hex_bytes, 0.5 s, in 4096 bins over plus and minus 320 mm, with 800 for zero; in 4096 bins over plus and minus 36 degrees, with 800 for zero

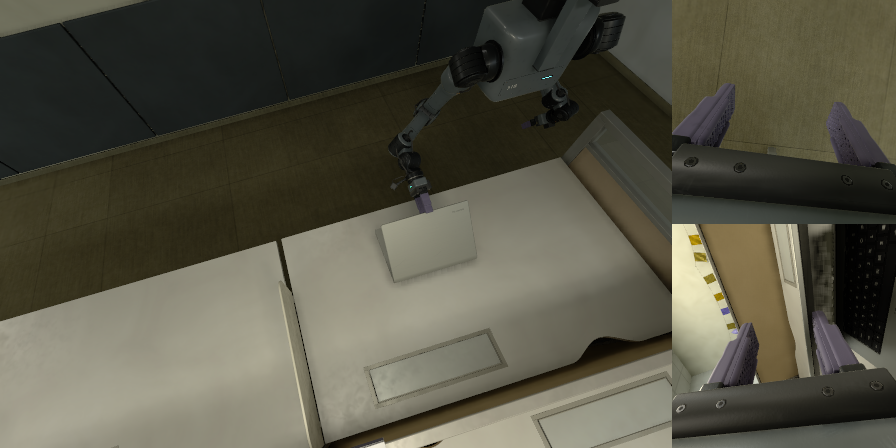R 250 1058 583, 25 35 -90, -10 94 34, 56. L 897 1249 1171, -13 85 51, 97 0 25, 94. Base. Camera 2000, -8 89 46, 100 9 0

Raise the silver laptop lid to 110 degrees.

8005EE98D800800800688800800800800800800000800800800
